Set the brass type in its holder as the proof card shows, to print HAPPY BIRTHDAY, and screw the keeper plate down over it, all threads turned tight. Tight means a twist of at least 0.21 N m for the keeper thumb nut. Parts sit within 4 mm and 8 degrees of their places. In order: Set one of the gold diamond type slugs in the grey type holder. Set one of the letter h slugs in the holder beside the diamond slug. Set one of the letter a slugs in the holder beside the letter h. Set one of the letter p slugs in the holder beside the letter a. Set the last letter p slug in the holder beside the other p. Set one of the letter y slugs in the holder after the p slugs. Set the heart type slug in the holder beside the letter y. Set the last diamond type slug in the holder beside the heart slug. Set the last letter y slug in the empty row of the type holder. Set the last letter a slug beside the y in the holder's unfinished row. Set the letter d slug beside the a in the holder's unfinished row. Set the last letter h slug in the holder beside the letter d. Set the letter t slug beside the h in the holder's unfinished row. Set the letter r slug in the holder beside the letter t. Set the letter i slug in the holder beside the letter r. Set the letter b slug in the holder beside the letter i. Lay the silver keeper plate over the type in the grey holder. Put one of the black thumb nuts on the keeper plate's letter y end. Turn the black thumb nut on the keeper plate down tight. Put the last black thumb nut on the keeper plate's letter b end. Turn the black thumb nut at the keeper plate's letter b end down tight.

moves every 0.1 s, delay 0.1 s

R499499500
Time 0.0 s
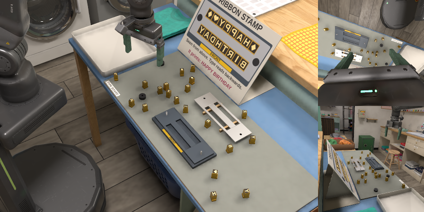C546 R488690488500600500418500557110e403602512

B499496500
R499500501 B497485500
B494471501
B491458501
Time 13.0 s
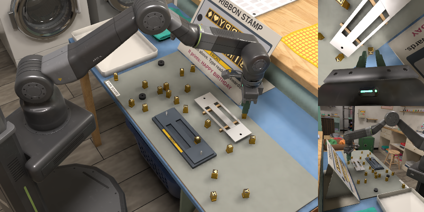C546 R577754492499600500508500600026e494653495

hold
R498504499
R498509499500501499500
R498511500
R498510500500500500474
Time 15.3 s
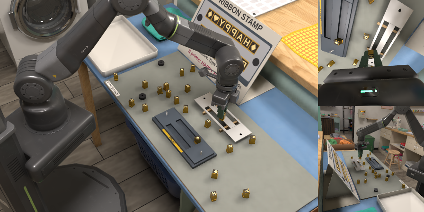C546 R551746476501600500555500583015e480632488

R449499472500527501500
R459499477500522501500
R471499484500516500500
R483500491500509500500
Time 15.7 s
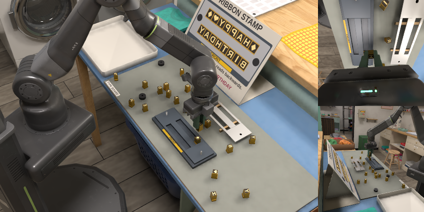C546 R532746465500600500582500557015e470621482

R492502496
R498508499499501501500
R499513500
R499513501
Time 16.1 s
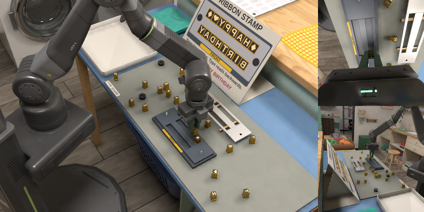C546 R529748463499600500585501552015e468621480

R499508501
R499503500
hold
hold
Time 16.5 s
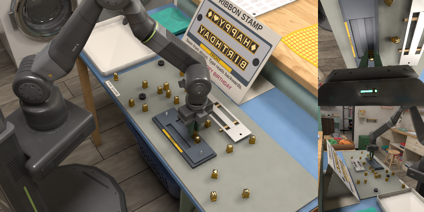C546 R529752463500600500585501553015e471623480

hold
R500502500500500499500
R501504499
R500505498
R500506498
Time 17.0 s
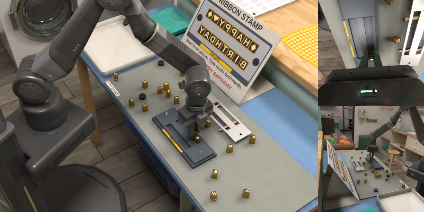C546 R530753463500600500585500553015e472623480

R499505499
R500503499
R500501499
R500501500
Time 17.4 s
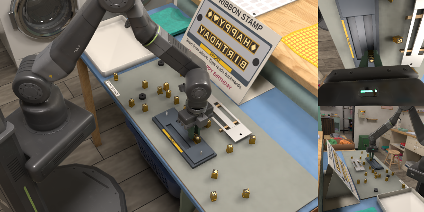C546 R530755463500600500585500553015e473625480

R499500500
hold
hold
R499499500500500500511
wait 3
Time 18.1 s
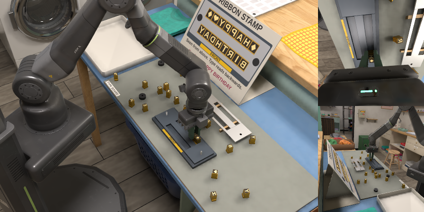C546 R530756463500600500585500553015e474625480

hold
hold
R499498500
R499496500
R499491500
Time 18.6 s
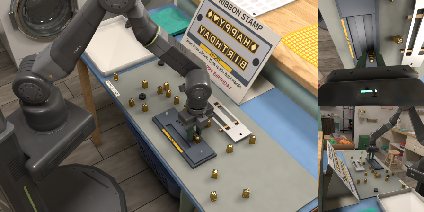C546 R530755462500600500585500553026e473625480

R499487501
R497487506500498500500
R494492514500496500500
R490497526500493500500
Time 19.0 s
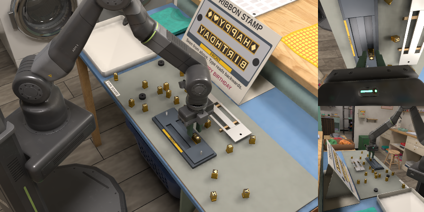C546 R529751463500600500584500554026e471622480

R487499538500489500500
R484499546500486500500
R482499549500485500500
R482499550501485500500
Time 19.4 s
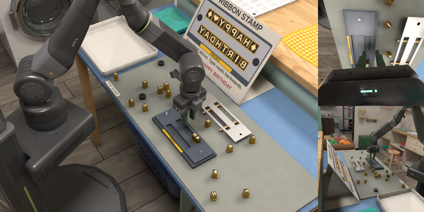C546 R524751478500600500575500566026e467620488

R481500551501486500500
R482500551500486500500
R482499550500485500500
R483499545501486500500
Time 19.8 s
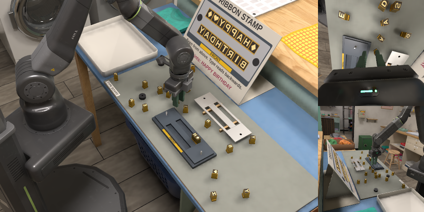C546 R517751500500600499559500581026e461617500

R485499539501489500500
R489499528501492500500
R494500516500495500500
R497502506
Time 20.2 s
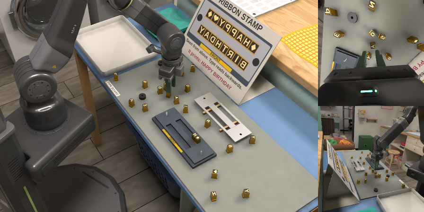C546 R510750517501600500544500590026e457617509

R498506502
R499507500
R499505499
R499502499501500500500
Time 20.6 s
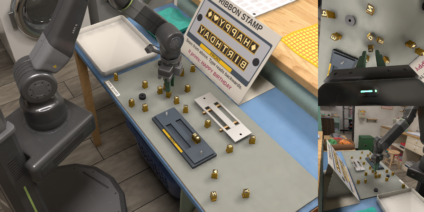C546 R510753519500600500543500590026e458618511

hold
hold
hold
R499504500500501500500
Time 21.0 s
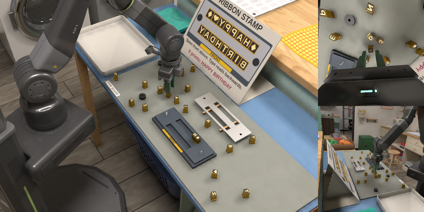C546 R510754519500600500543500590026e458618510

R498509500
R498512500500501500500
R499511500500501500474
R499507499
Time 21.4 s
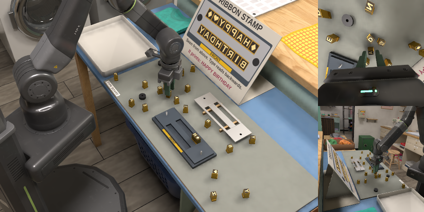C546 R510758519500600500544500590026e460620512

hold
R499500500
hold
hold
